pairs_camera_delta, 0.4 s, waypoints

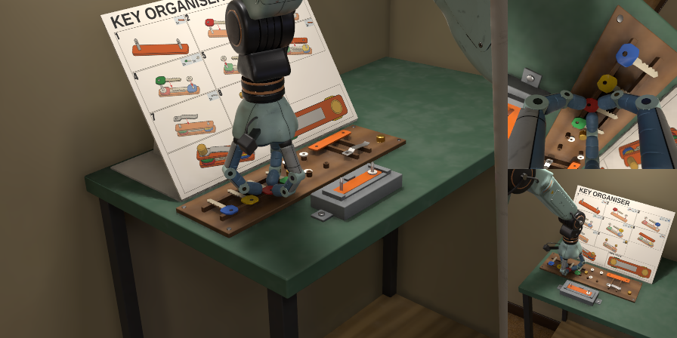R 22 33 1055, 6 90 43, -70 -28 66, 20, tips 0 -18 132, 15 9 133, -16 9 133. Base. Camera 495, -6 -90 -43

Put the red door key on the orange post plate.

position x=+4 y=-21 z=-12 rotation rx=+0.0 ry=+0.8 rz=+0.5 grip=-14 thumb thumb_x=+0 thumb_y=+1 thumb_z=-1 index index_x=-3 index_y=-2 index_z=-2 middle middle_x=+3 middle_y=-2 middle_z=-2 | base forward=+0 left=+0 turn_left=+0.0
